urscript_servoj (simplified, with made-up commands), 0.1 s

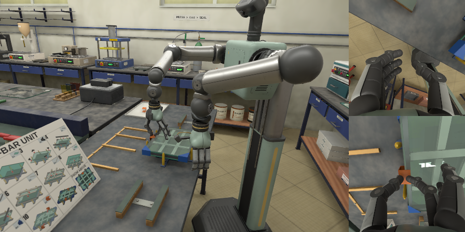R joints 92 6 -110 79 -71 5 9, 547 -1 944, 0 0 -100, -91 42 -1, 4, tips 0 -16 147, 23 79 145, 0 5 146, -23 78 145. L joints 118 69 -132 122 -72 0 -131, 407 373 989, -1 1 -100, -1 -100 -1, 20, tips 0 20 145, 23 -18 147, 0 -18 147, -23 -18 147. Torso joints 826. Base. Camera 625 1061 1456, -16 -92 -36, -99 16 3
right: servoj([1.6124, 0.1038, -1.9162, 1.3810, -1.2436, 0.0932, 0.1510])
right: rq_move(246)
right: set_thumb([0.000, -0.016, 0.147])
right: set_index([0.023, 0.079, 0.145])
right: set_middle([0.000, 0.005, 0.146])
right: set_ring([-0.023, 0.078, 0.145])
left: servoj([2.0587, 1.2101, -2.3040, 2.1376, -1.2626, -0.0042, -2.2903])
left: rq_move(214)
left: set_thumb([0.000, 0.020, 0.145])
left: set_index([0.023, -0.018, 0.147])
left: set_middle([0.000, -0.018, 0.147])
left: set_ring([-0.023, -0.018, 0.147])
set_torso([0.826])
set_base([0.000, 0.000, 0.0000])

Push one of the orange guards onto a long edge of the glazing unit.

right: servoj([1.6217, 0.0947, -1.9242, 1.4092, -1.2346, 0.1199, 0.1871])
right: rq_move(255)
right: set_thumb([0.000, 0.014, 0.131])
right: set_middle([0.000, -0.027, 0.123])
left: servoj([2.0649, 1.2157, -2.3028, 2.1420, -1.2687, -0.0023, -2.2908])
left: set_middle([0.000, -0.019, 0.147])
set_torso([0.824])
set_base([0.000, 0.000, 0.0005])
